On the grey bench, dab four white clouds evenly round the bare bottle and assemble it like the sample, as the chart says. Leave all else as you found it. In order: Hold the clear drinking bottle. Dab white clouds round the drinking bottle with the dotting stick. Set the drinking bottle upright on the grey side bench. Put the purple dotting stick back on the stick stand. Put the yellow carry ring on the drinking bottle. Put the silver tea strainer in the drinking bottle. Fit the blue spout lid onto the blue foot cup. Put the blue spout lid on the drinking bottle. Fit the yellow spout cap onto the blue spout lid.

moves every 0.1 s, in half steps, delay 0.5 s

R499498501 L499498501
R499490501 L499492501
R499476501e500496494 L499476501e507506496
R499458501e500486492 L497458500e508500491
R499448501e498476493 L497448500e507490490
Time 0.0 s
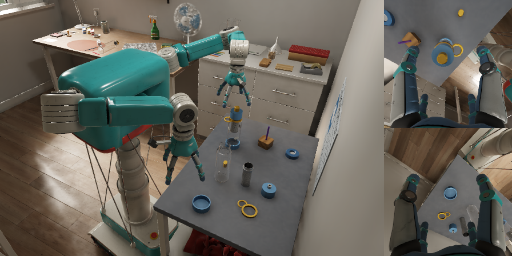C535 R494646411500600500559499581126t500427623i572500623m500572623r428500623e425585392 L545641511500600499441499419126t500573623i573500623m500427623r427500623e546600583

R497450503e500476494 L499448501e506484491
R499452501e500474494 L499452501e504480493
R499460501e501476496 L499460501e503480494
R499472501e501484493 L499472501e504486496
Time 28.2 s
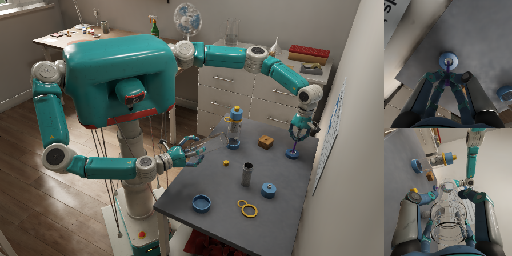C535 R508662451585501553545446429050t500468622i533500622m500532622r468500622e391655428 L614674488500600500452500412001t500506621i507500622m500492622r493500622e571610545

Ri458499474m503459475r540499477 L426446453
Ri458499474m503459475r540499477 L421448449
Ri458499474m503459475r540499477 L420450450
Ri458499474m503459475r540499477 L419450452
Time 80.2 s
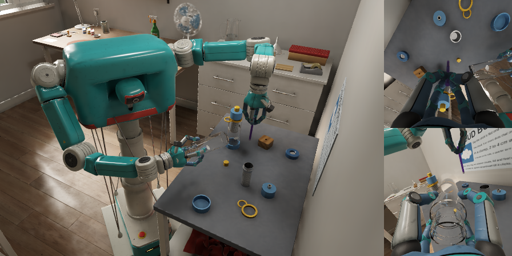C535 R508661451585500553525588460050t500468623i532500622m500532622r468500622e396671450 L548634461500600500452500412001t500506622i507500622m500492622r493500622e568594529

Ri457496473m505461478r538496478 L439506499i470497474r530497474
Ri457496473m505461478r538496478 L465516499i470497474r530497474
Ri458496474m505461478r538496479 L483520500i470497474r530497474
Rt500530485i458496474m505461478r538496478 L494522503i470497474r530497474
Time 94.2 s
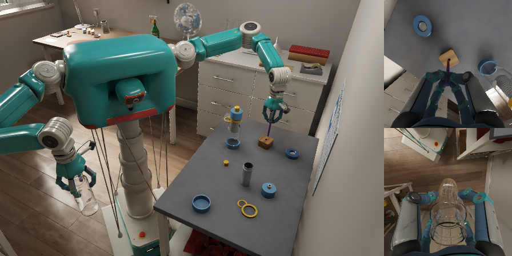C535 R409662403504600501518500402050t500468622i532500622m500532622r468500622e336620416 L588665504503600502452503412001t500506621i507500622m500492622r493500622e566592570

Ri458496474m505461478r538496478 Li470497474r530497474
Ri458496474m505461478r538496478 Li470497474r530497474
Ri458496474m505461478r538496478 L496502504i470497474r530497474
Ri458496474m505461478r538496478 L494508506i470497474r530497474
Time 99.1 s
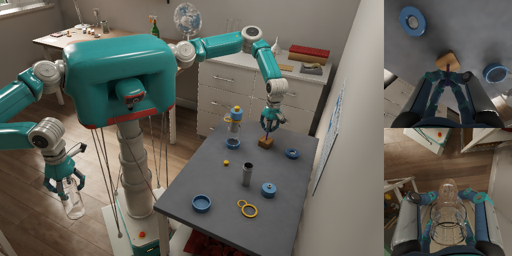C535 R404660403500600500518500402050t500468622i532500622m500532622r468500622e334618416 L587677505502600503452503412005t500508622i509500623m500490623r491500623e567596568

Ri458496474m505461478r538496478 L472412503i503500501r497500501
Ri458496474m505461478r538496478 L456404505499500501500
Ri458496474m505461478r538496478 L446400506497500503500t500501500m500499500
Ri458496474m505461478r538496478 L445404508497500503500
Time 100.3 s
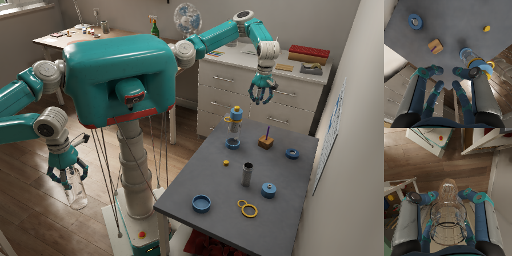C535 R405656408500600500518500402050t500468622i532500622m500532622r468500622e335617416 L570637507500600500452500412027t500521623i521500623m500480623r480500623e560581579

Ri458496474m505461478r538496478
Ri458496474m505461478r538496478 B500500504
Ri458496474m505461478r538496478 B499500511
Ri458496474m505461478r538496478 B499500520
Ri458496474m505461478r538496478 B499501527
Ri458496474m505461478r538496478 B498501533
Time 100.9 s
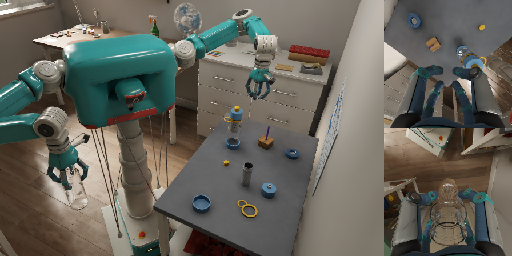C535 R405656408500600500518500402050t500468622i532500622m500532622r468500622e335617416 L568635507500600500452500412028t500521623i521500623m500480623r480500623e559580579

R501498501i458496474m505461478r538496478 L500498503 B498502540
Ri458496474m505461478r538496478 B498503547
Ri458496474m505461478r538496478 B497504553
R500496500i458496474m505461478r538496478 B497505559
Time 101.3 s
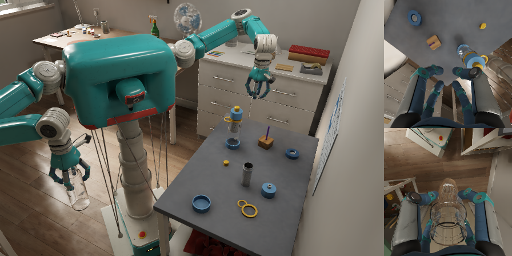C535 R409656407500600500522500402050t500468622i532500622m500532622r468500622e339617412 L568635512500600500455500411028t500521623i521500623m500480623r480500623e556580585

Ri458496474m505461478r538496478 B497507565
R503496500i458496474m505461478r538496478 L501498501 B497509570
Ri458496474m505461478r538496478 B496510574
Ri458496474m505461478r538496478 B495512576
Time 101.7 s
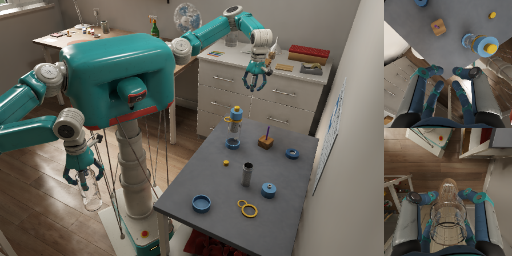C535 R424657406500600500535500406050t500468622i532500622m500532622r468500622e353618402 L567635532500600500468500405028t500521623i521500623m500480623r480500623e546580602

Ri458496474m505461478r538496478 B493514578
Ri458496474m505461478r538496478 B492517582
R501496501i458496474m505461478r538496478 L500498503 B492519587
Ri458496474m505461478r538496478 B493521589
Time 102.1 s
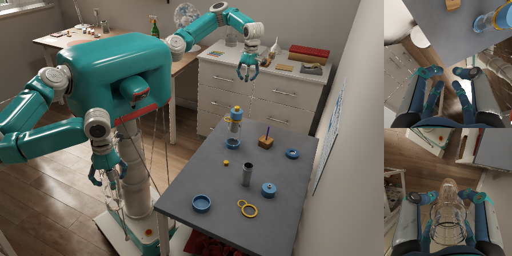C535 R443656408500600500550500413050t500468622i532500622m500532622r468500622e378618390 L563635556500600500484500401028t500521623i521500623m500480623r480500623e527580624

Ri458496474m505461478r538496478 B493524588
Ri458496474m505461478r538496478 B493526588
Ri458496474m505461478r538496478 B493529588
Ri458496474m505461478r538496478 B494531590
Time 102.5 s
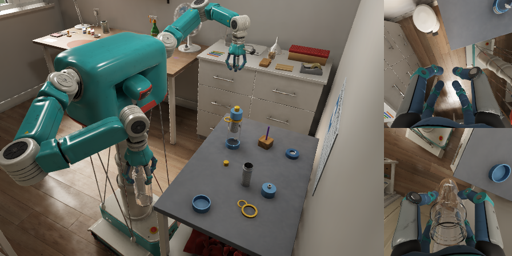C535 R471656415500600500570500429050t500468622i532500622m500532622r468500622e408618382 L549634590500600500510500400028t500521623i521500623m500480623r480500623e501580644

Ri458496474m505461478r538496478 B495533593
Ri458496474m505461478r538496478 B498535593
Ri458496474m505461478r538496478 B500537591
R500496503i458496474m505461478r538496478 B502539582
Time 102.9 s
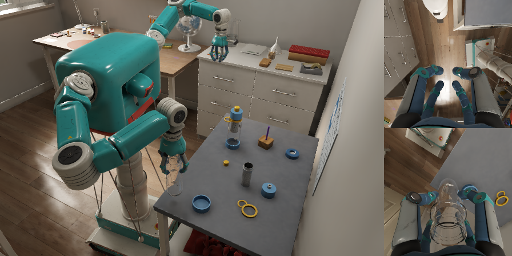C535 R491656427500600500583500445050t500468622i532500622m500532622r468500622e440618382 L531635613500600500530500405028t500521623i521500623m500480623r480500623e469580657

Ri458496474m505461478r538496478 B503541563
Ri458496474m505461478r538496478 B503543550
Ri458496474m505461478r538496478 L501498499 B503546541
Ri458496474m505461478r538496478 B502547540
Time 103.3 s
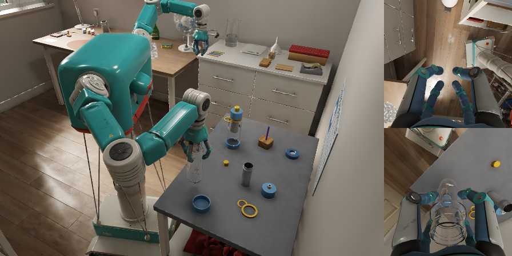C535 R510656445501600500594499467050t500468622i532500622m500532622r468500622e474618390 L504634636500600500553500415028t500521623i521500623m500480623r480500623e431580664

Ri458497474m505461478r538496478 B501548540
R499496499i458496474m505461478r538496478 B501549534
Ri458497474m505461478r538496478 B501550533
Ri458497474m505461478r538496478 B501552525
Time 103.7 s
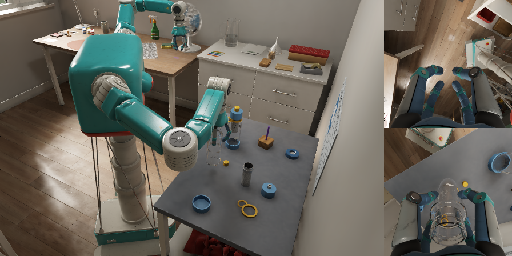C535 R526656466500600500599500489050t500468622i532500622m500532622r468500622e499618401 L478635651500600500570500429028t500521623i521500623m500480623r480500623e406580662

Ri458497474m505461478r538496478 L503498500 B502553512
R500498497i458497474m505461478r538496478 B501553507
R496496499i458497474m505461478r538496478
Ri458497474m505461478r538496478
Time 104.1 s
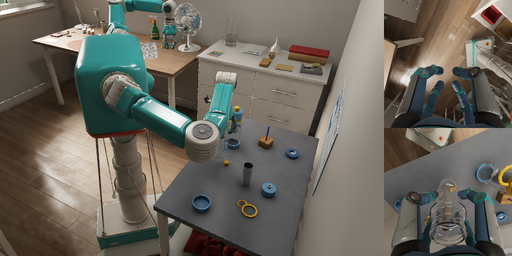C535 R533656478501600500600499501050t500468622i532500622m500532622r468500622e513618411 L463634656500600500578500438028t500521623i521500623m500480623r480500623e390580659

Ri458497474m505461478r538496478
Ri458497474m505461478r538496478
Ri458497474m505461478r538496478
Ri458497474m505461478r538496478 L500498500
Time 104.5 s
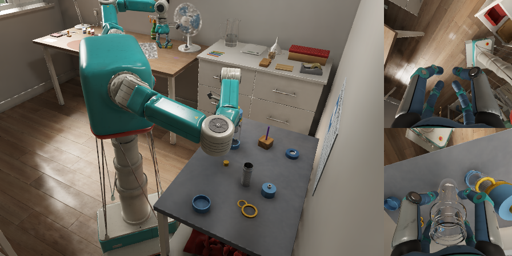C535 R535657481500600500600500503050t500468622i532500622m500532622r468500622e517618413 L461635657500600500580500440028t500521623i521500623m500480623r480500623e388580658

Ri458497474m505461478r538496478
Ri458497474m505461478r538496478
Ri458497474m505461478r538496478
Ri458497474m505461478r538496478
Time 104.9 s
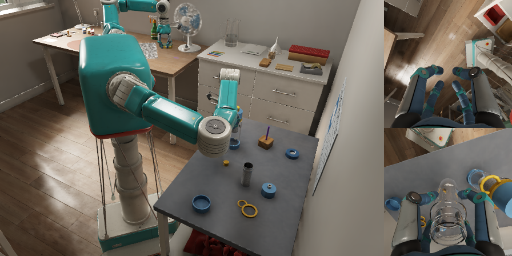C535 R534656481500600500600500503050t500468622i532500622m500532622r468500622e516618412 L461635657500600500580500440028t500521623i521500623m500480623r480500623e388580658

Ri458497474m505461478r538496478 B500500500
Ri458497474m505461478r538496478
Ri458497474m505461478r538496478
Ri458497474m505461478r538496478
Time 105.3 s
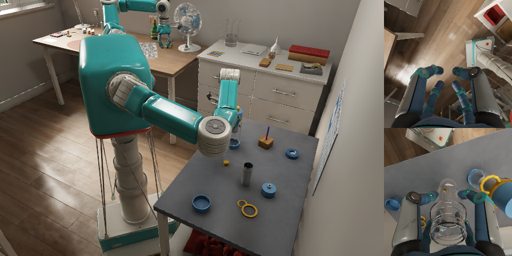C535 R534657481500600500600500503050t500468622i532500622m500532622r468500622e516618413 L461635657500600500580500440028t500521623i521500623m500480623r480500623e388580658

Ri458497474m505461478r538496478
R500496497i458497474m505461478r538496478
R506498491500502500500i458497474m505461478r538496478
R515500481500508500500i458497474m505461478r538496478
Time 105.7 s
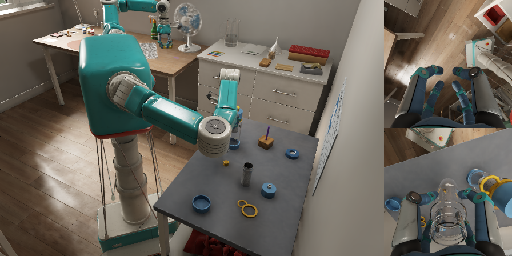C535 R535657481500600500600500503050t500468622i532500622m500532622r468500622e516618413 L461635657500600500580500440028t500521623i521500623m500480623r480500623e388580658

R534504471500516500500i458497474m505461478r538496478
R550506465500526500500i458497474m505461478r538496478
R567506468500538500500i458497474m505461478r538496478
R580504475500550500500i458497474m505461478r538496478
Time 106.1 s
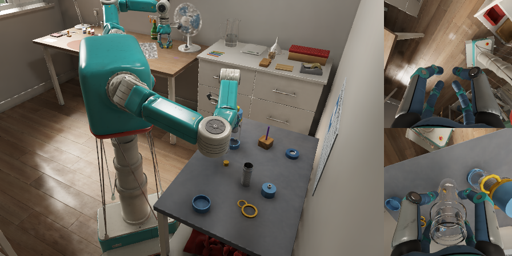C535 R535657480500600500600500503050t500468622i532500622m500532622r468500622e516617412 L461635657500600500580500440028t500521623i521500623m500480623r480500623e388580658

R586504483500556500500i458497474m505461478r538496478
R583502489499554499500i458497474m505461478r538496478
R578504492499548499500i458497474m505461478r538496478
R569506495499542499500i458497474m505461478r538496478
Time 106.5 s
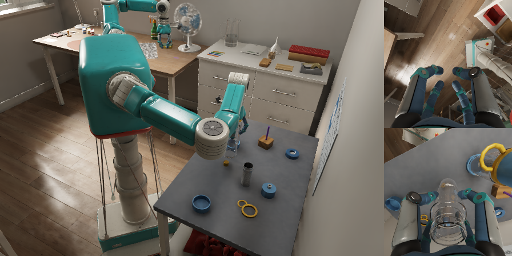C535 R548659473500600500598500479050t500468622i532500622m500532622r468500622e515617410 L461635657500600500580500440028t500521623i521500623m500480623r480500623e388580658

R558512495499532499500i458497474m505461478r538496478
R548516496500522497500i458497474m505461478r538496478
R530524498501512499500i458497474m505461478r538496478
R513530498500506500500i458497474m505461478r538496478
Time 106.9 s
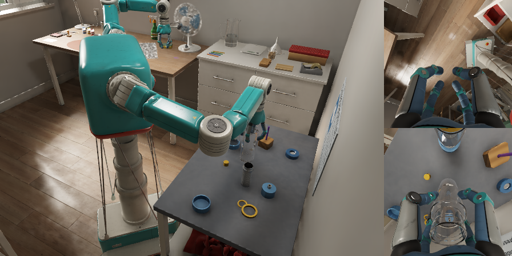C535 R564660471500600500585500447050t500468622i532500622m500532622r468500622e518618416 L461635657500600500580500440028t500521623i521500623m500480623r480500623e388580658

R503528497i458497474m505461478r538496478
R500522500i458497474m505461478r538496478
R499514501i458497474m505461478r538496478
R497508500i458497474m505461478r538496478
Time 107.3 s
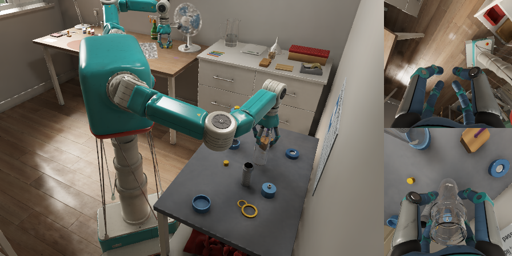C535 R574664470500600500574500433050t500468622i532500622m500532622r468500622e521619422 L461635657500600500580500440028t500521623i521500623m500480623r480500623e388580658

Ri458497474m505461478r538496478
Ri458497474m505461478r538496478
Ri458497475m505461479r538496479
Ri458497475m505461479r538496479
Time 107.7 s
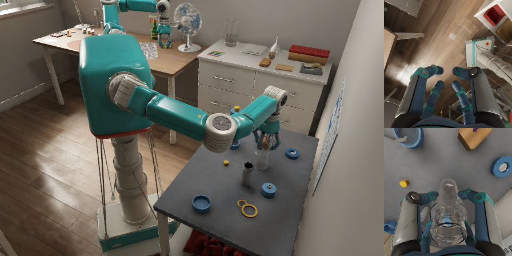C535 R575669470500600500573500432050t500468622i532500622m500532622r468500622e521621423 L461635657500600500580500440028t500521623i521500623m500480623r480500623e388580658

Ri458497474m505461478r538496478
Ri458497474m505461478r538496478
R497508500t500522491i468498485m502470487r529498487
Rt500507499i489499498m501490498r509499498
Rt500499500i501500500m500501500r499500500
Rt500498500i502500500m500502500r498500500
Rt500497500i503500500m500503500r498500500
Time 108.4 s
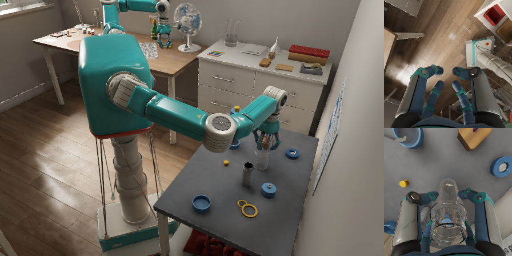C535 R575669470500600500573500432051t500468622i532500622m500533622r468500622e521622422 L461635657500600500580500440028t500521623i521500623m500480623r480500623e388580658

Rt500496500i504500500m500503500r497500500
Rt500487500i512500500m500513500r487500500
Rm500512500r486500500
Ri509500500m500509500r490500500
Rt500497500r496500500
hold
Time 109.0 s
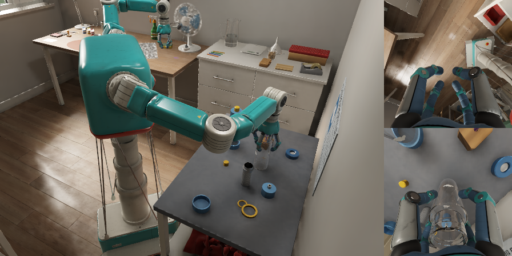C535 R575671470500600500573500432058t500464623i536500623m500536623r464500623e521622422 L461635657500600500580500440028t500521623i521500623m500480623r480500623e388580658

hold
hold
hold
R500494500
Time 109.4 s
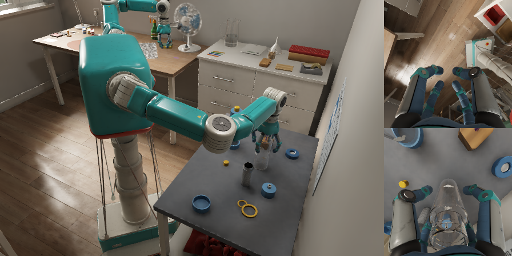C535 R575671470500600500573500432080t500453623i546500623m500547623r452500623e521622422 L461635657500600500580500440028t500521623i521500623m500480623r480500623e388580658

R500484500
R497470500
R499444499
R499422499500502500500
R499412499
R496420493500504500500
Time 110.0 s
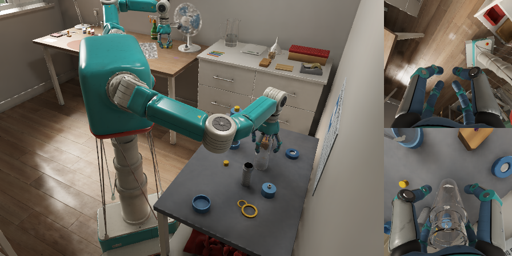C535 R575669470500600500573500432081t500452623i547500623m500548623r452500623e521622422 L461635657500600500580500440028t500521623i521500623m500480623r480500623e388580658

R493436482500506500500e497458486
R490454470500506500500e490466476
R484474456500508500500e480480461
R477492444500510500500e472492451 Le500502500
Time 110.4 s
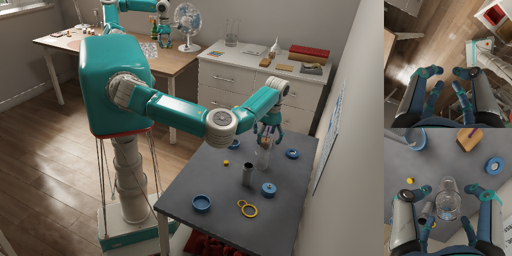C535 R575655470500600500573500431082t500452623i547500623m500548623r452500623e522615422 L461635657500600500580500440028t500521623i521500623m500480623r480500623e388580658

R472510431500514500500
R471522421500518500500
R465538410501520501500
R463538406501524501500
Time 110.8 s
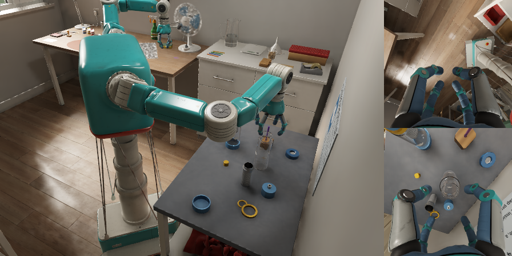C535 R572645462500600500569500427082t500452623i547500623m500548623r452500623e520608417 L461635657500600500580500439028t500521623i521500623m500480623r480500623e388580658

R463540403500526500500
R463540406500526500500
R465540410500524500500
R468538418500522500500
